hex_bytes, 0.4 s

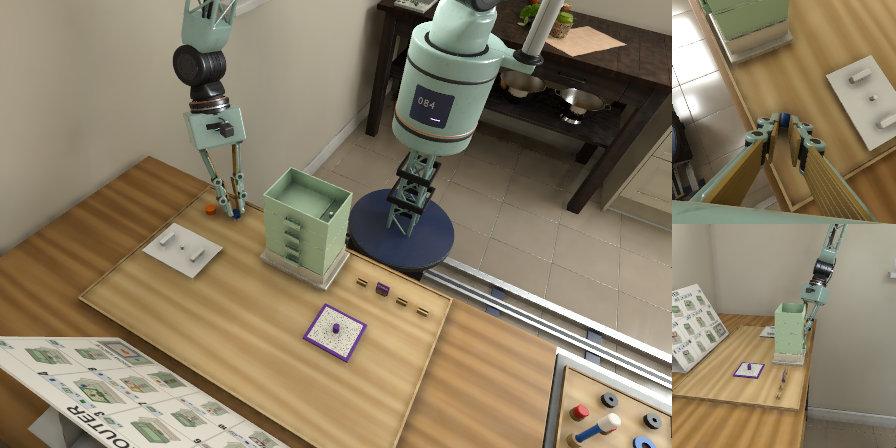R -197 748 736, 19 91 -37, -88 -1 -47, 16. Base. Camera 784, 6 73 68, 100 -9 0

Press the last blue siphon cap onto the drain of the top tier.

8DF81C6377C169D8CCFF5800800800
